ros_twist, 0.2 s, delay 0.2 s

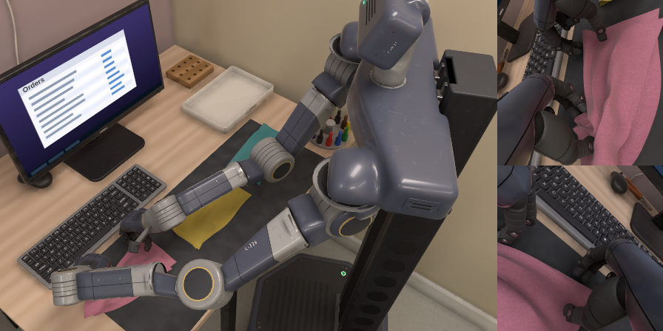R 566 129 740, 0 0 -100, 94 -35 0, 39, tips 15 20 124, 23 73 126, 6 73 125, -10 40 66, -22 39 60. L 618 266 741, 10 1 -100, -12 99 0, 33, tips 15 -22 124, 24 -71 126, 6 -71 126, -10 -40 66, -22 -39 59. Base. Camera 187 761 1843, 9 -66 -74, -98 -18 4

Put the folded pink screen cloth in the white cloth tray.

right_twist: {linear: {x: 0.000, y: 0.000, z: 0.000}, angular: {x: 0.00, y: 0.00, z: 0.00}}
right_gripper: {position: 0.022}
right_thumb: {thumb_x: 0.000, thumb_y: 0.014, thumb_z: 0.000}
right_index: {index_x: 0.000, index_y: -0.029, index_z: 0.000}
right_middle: {middle_x: 0.000, middle_y: -0.024, middle_z: 0.000}
right_ring: {ring_x: 0.000, ring_y: 0.000, ring_z: 0.000}
right_little: {little_x: 0.000, little_y: 0.000, little_z: 0.000}
left_twist: {linear: {x: 0.000, y: 0.000, z: 0.000}, angular: {x: 0.00, y: 0.00, z: 0.00}}
left_gripper: {position: 0.017}
left_thumb: {thumb_x: 0.000, thumb_y: -0.013, thumb_z: 0.005}
left_index: {index_x: 0.000, index_y: 0.023, index_z: 0.000}
left_middle: {middle_x: 0.000, middle_y: 0.023, middle_z: 0.000}
left_ring: {ring_x: 0.000, ring_y: 0.000, ring_z: 0.000}
left_little: {little_x: 0.000, little_y: 0.000, little_z: 0.000}
cmd_vel: {linear: {x: 0.000, y: 0.000}, angular: {z: 0.00}}
